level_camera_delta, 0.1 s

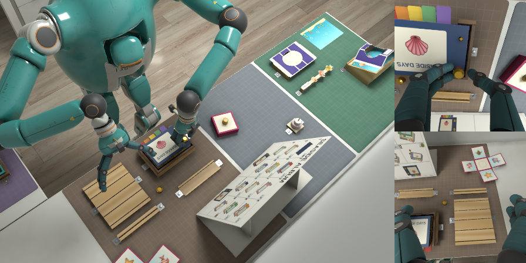R -144 1022 434, 39 77 -50, -77 -3 -64, 126, tips 0 -93 133, 12 92 135, -12 91 135. L 28 1139 622, 0 100 1, 74 0 67, 26, tips 0 22 146, 12 -20 146, -12 -21 146. Base. Camera 2016, 5 87 50, 100 -6 0

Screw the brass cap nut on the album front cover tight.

R500500500i500500500m500500500 L500500500500500500499t500498500i500502500m500502500 B500500500
